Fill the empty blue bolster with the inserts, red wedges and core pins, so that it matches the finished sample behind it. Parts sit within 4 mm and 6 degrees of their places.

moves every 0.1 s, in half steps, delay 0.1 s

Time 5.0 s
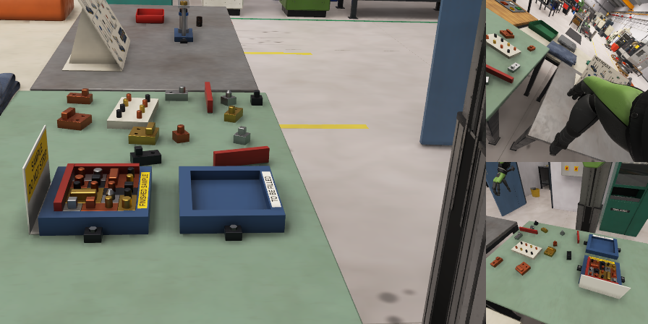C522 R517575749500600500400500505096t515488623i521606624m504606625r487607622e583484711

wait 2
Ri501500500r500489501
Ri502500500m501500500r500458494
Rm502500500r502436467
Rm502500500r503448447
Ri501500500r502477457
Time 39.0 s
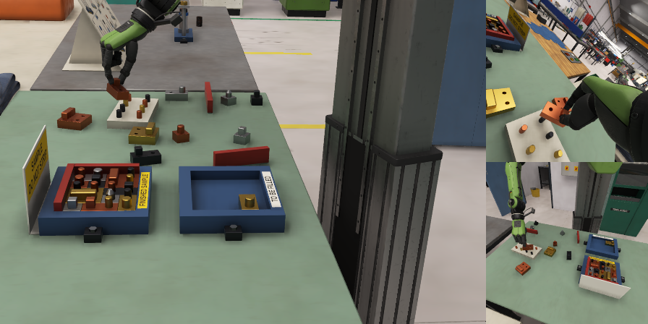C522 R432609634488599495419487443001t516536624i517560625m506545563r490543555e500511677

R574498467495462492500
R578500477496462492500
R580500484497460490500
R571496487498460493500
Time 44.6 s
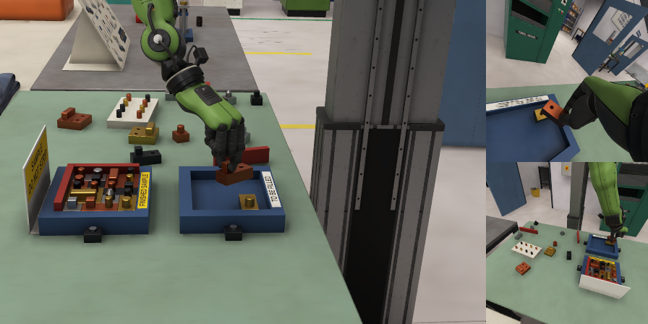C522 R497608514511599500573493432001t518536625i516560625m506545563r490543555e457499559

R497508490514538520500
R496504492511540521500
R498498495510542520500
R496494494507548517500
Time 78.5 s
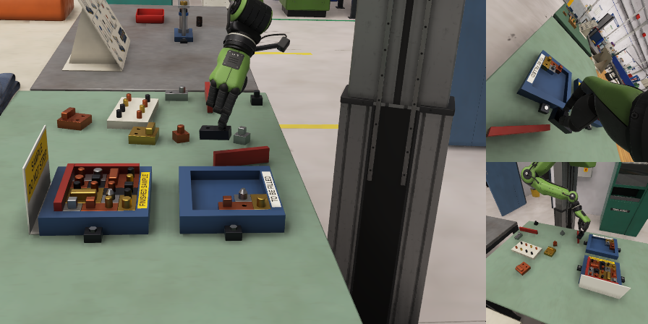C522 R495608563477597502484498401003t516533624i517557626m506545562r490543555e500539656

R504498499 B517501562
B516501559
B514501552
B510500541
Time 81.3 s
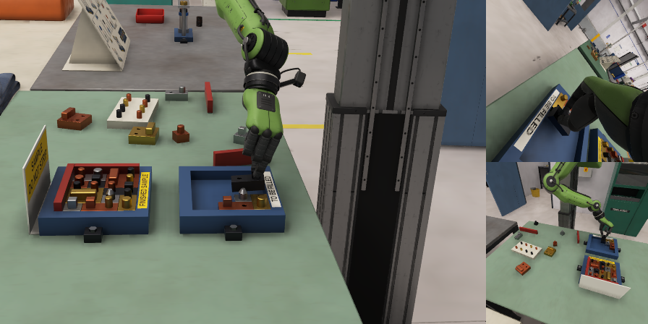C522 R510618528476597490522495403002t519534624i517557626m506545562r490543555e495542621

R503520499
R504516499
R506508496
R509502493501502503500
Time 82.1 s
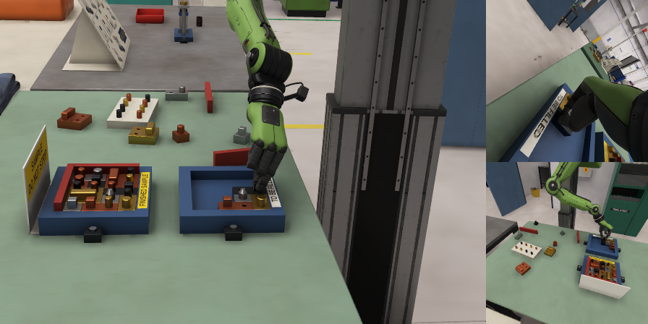C522 R512623527473596489522495403002t517534624i516557626m506545562r490543555e503548621

hold
R503498499t500515495i503483493
R501498498t501500500i500499500
R500498500t500499500i500501500
R499498502t500498500i500503500
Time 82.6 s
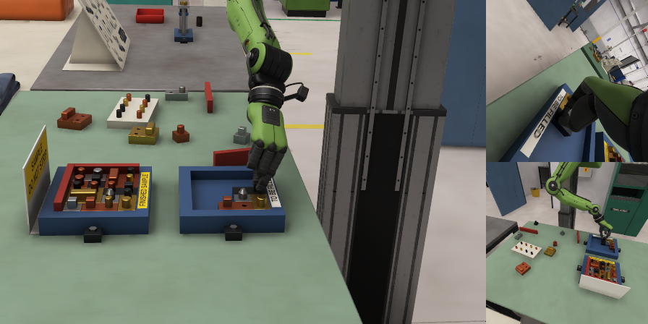C522 R512623527474596489522495403004t517533624i516558626m506545562r490543555e503548621

Rt500497499i500504499
Rt499497499i499506499m500500502r500499503
Rt498498500i499504499m500497504r500498506
Rt498501501m500499506r500497507
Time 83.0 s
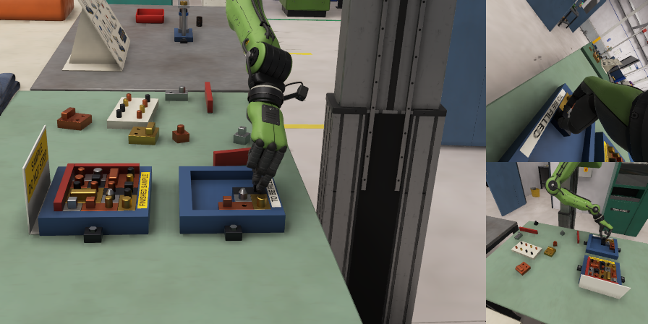C522 R512622527474596489523495403009t517529624i516562625m506545563r490543556e502548621

R499500502m500499508r500498506
Ri500499500r500499505
R499496502t500495500i500505500m500500505r500500503
R500478506500498500500t500492500i500507500
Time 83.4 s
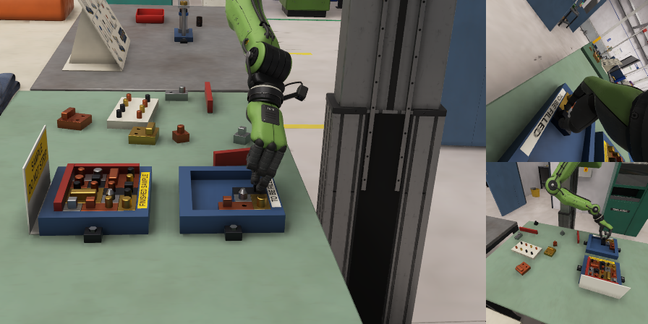C522 R512622527474596489523495403009t515530625i515565625m507543571r490540564e502548621

R500460513503500497500m500500502
R498462523510520491500
R497474533518542485500
R492488540521552484500
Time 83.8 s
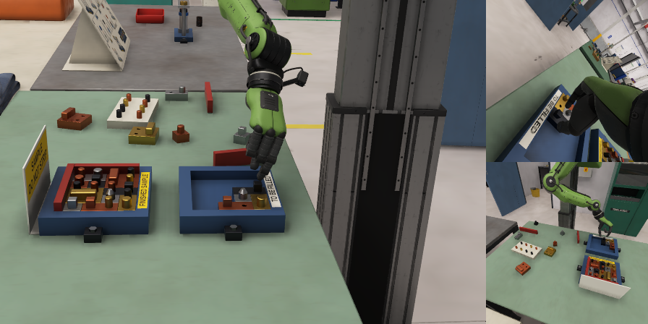C522 R512616530477597494517498402020t515523625i515571625m507543574r490540565e496542622

R490498545520558486500
R486500550519558490500
R484500556519560494500
R482502562518560496500
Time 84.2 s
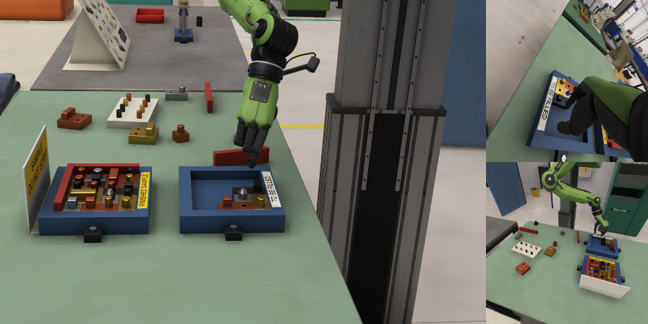C522 R510615541490598516476513404020t515522625i515571625m507543574r490540566e494540623

R482502568517560500500
R482502572518560504500
R483502577517560506500
R485502584516560508500
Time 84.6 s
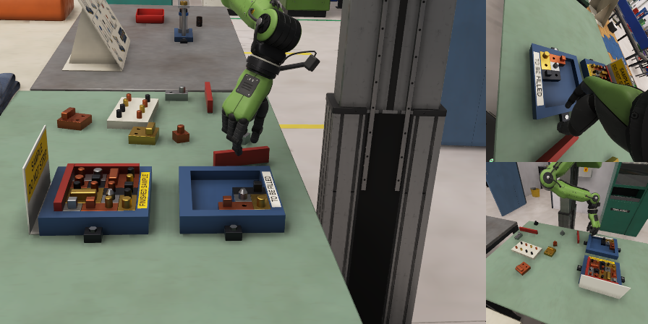C522 R506615556501595531436525427020t515522625i515571625m507543574r490540566e494538625

R487500589515560512500
R490500592514560514500
R491500595514560516500
R495500596512558519500
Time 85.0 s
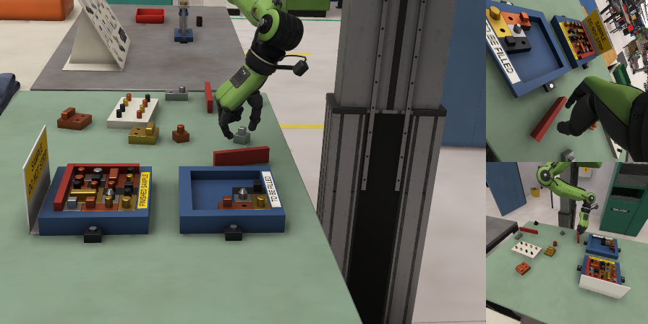C522 R504615576510592538409524466020t515522625i515571625m507543574r490540566e497535631

R501498596511558521500
R509498588508558520500
R515500578505554521500
R511510564504546518500
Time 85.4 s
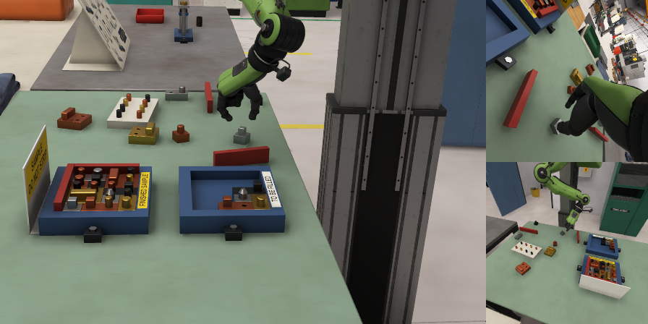C522 R504615597515591539401511511020t515522625i515571625m507543574r490540566e502533638

R505520551505536517500
R500522530503522510500
R500520511501510503500
R501512503502504501500
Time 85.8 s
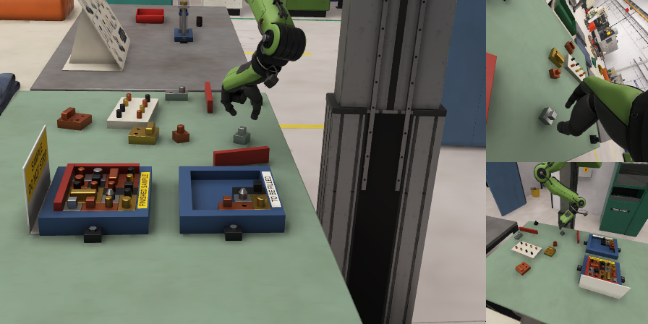C522 R505618608514592537408499538020t515522625i515571625m507543574r490540566e508534641

R500504500
hold
hold
hold
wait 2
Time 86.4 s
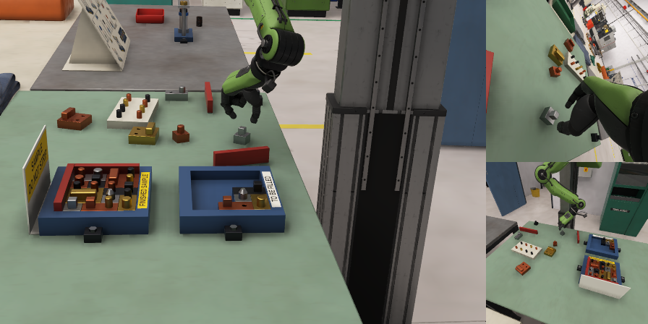C522 R505620608515592537408498540020t515522625i515571625m507543574r490540566e509535641

R499512496t500507500i500496500
R496524494499500497500
R497526497i500496500
R499524497499500497500t500505500i500496500
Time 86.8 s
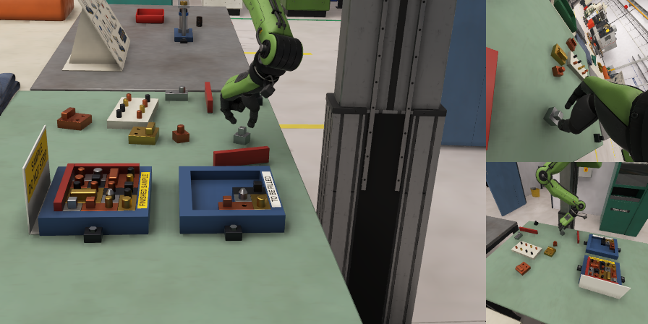C522 R505623608516592537408499540013t515528625i515568625m507543574r490540566e510537640

R501518498501500498500t500504500i500496500
R502510501t500504500i500496500
R502504501t500505500i500496500
Rt499505500i500496500
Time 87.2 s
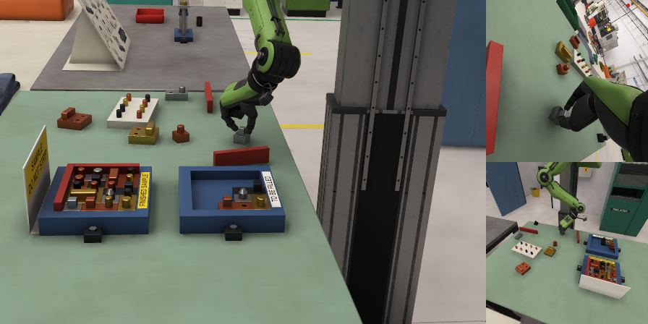C522 R505626607517591537408501540006t515532625i515564625m507543574r490540566e511539639

R500500500t499505500i500496500
Rt500500499i501495500
R499500502500500500500t501507497i501493498
Rt502515494i502487495m500500497r500500498
R500500500t502522492i503482492r500500497
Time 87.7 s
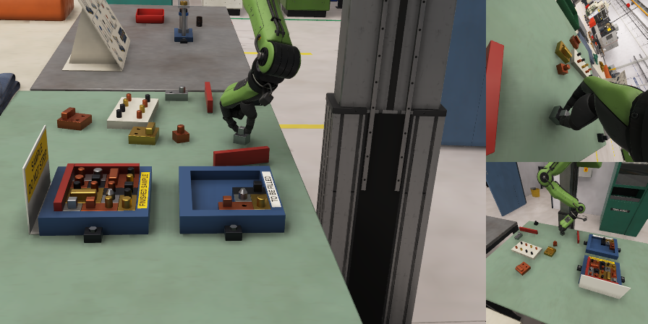C522 R505627607517591537408501540003t515534624i516561626m507543574r490540566e511539639

Rm500500497
Rt502520493m500500497r500500497
Rm500500497r500500497
Rm500500497
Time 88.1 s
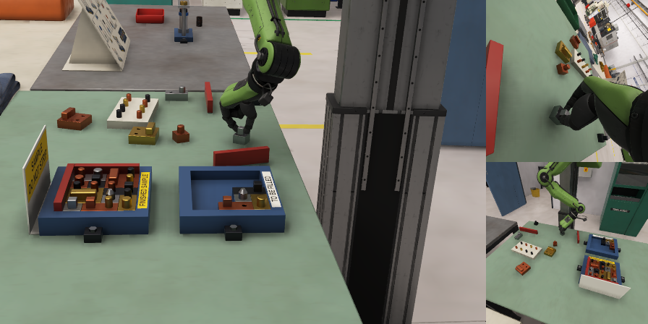C522 R505627607517591537408501540001t515536624i516560625m507543570r490540562e511539639

Rm500500497r500501497
R500496500
R500478500500496500500m500500497r500501497
R500456500498490499500
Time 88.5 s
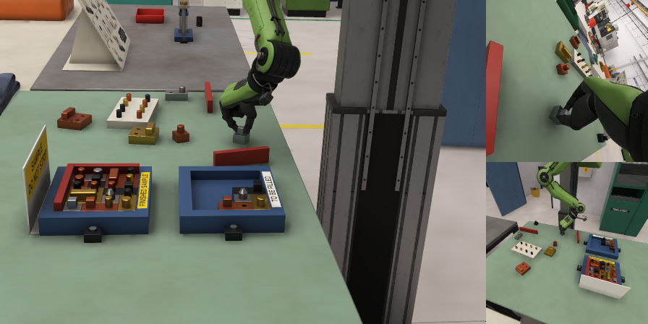C522 R505626607517591537408501540001t515536624i516561625m507544566r490541558e511539639

R501440498499486497500
R499434491501482498500m500501498r500501499
R492444469500472494500
R486462446502462490500
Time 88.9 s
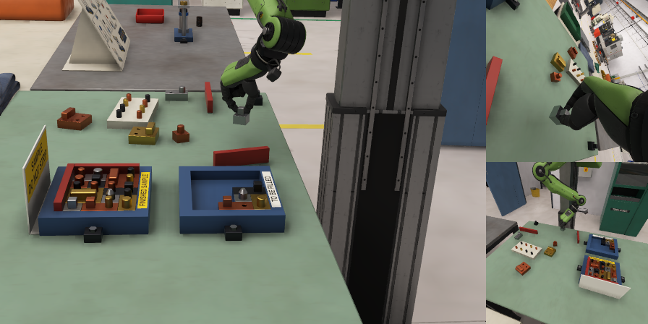C522 R504613606513591539404502528001t515536624i516561625m507544564r490542556e505531641

R483482428500456487500
R483494417498456487500
R484498415498458489500
R486498416497458490500
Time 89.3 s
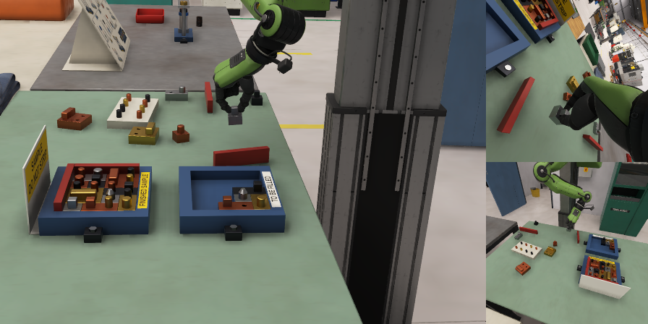C522 R500609590508590542401511495001t515537624i516561625m507545563r490542556e497531635

R486498414495458492500
R488498415495460492500
R490498416494460494500
R492498416492458493500
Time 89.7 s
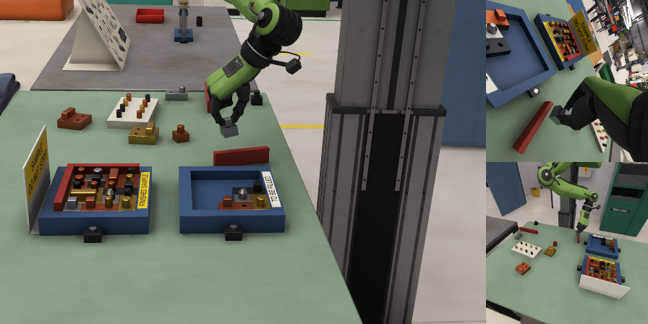C522 R497609571501591541408517464001t515537624i516561625m507545563r490542556e492535626

R493498414491456495500
R494496417491454497500
R495496415491452497500
R496496416492452499500
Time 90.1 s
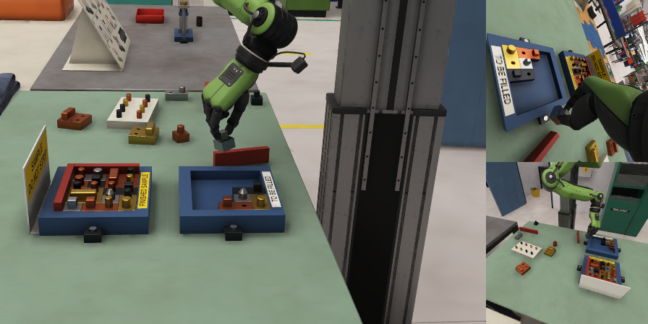C522 R495609552491594534427517434001t515537624i516561625m507545563r490542556e489537619

R496496416491450501500
R496494418490446503500
R495494420489444507500
R493494419490444509500
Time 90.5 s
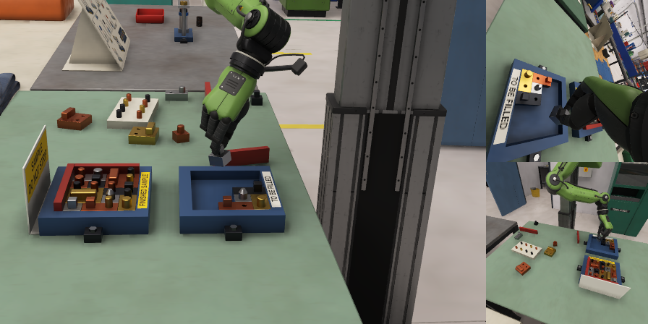C522 R494608533478595522458511410001t515537624i516561625m507545563r490542556e488539612

R490496428491444514500
R488498438492446516500
R488506445493458514500
R489516454492472510500
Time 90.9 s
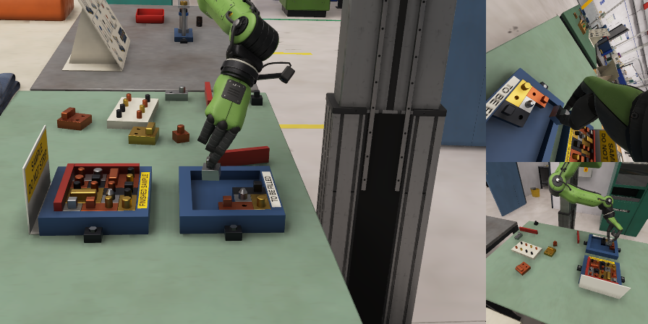C522 R491608518462593504496503400001t515537624i516561625m507545563r490542556e486541608

R496520471494484504500
R498516487
R501510496
hold
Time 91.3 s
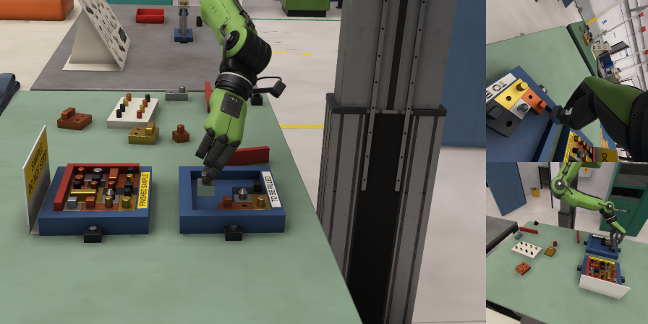C522 R490612512459591497506500400001t515537624i516561625m507545563r490542556e490545606

R500498500
hold
hold
hold
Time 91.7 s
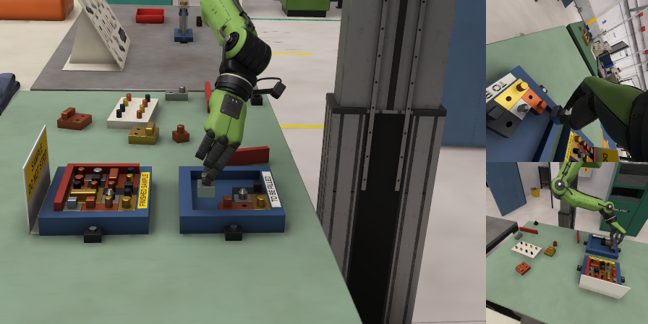C522 R490613512460591497506500400001t515537624i516561625m507545563r490542556e490545606

hold
R502520501500498500500
R501540503501496498500
R501540503
R502528501
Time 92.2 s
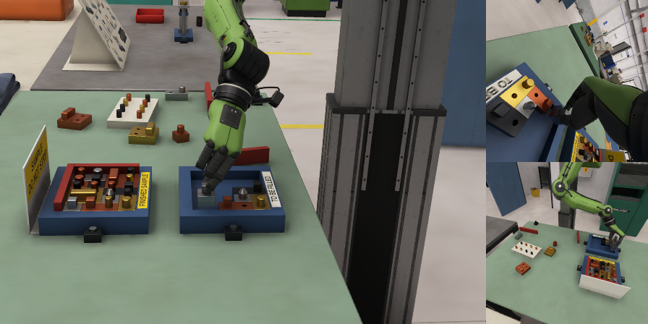C522 R490618512460592497508500400001t515537624i516561625m507545563r490542556e493548606

R503520499
R503516499500500500500
R505508498
R508502495
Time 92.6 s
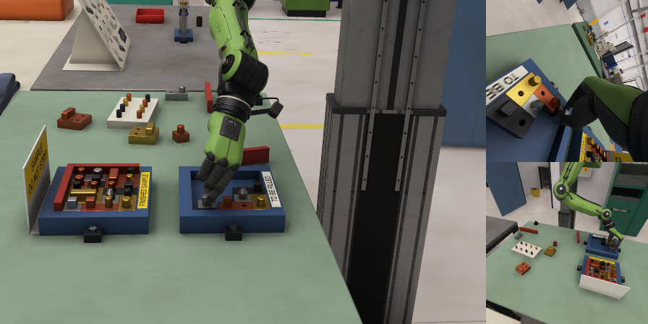C522 R490623512461592497508500400001t515537624i516561625m507545563r490542556e497551606

R511500493500500500500
R509500493
R506498496
hold
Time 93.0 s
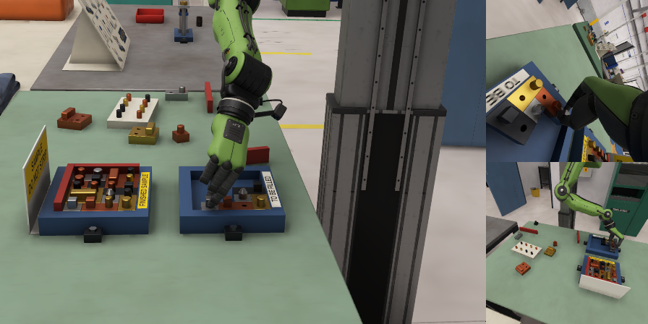C522 R492623511461592497508501400002t515536624i516560625m507545563r490542556e499553605

hold
R501500498t501514495i502486495r500501500
Rt501505499i501495499
R500498500t500499500i500501500r500499500
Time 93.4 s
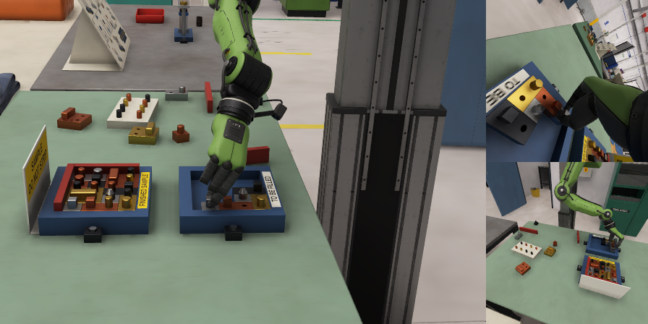C522 R492623511461592497508500400002t515536624i516560625m507545563r490543556e499553605

R498498499t500498500i500502500r500499500
Ri500502500
R500498500
R500486500499498502500
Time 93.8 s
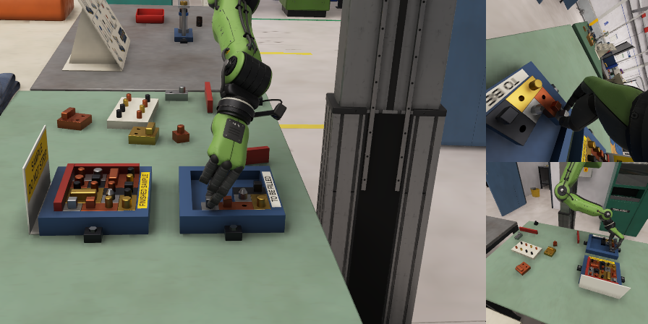C522 R492623511461592497508500400006t515533625i516562625m507545563r490542556e498553605

R500472500i500498500
R500466500499498502500
R500470500499498502500t500498500i500499500m500499503r500499503
R502478501499498502500t500497500i500501500m500500504r500499505
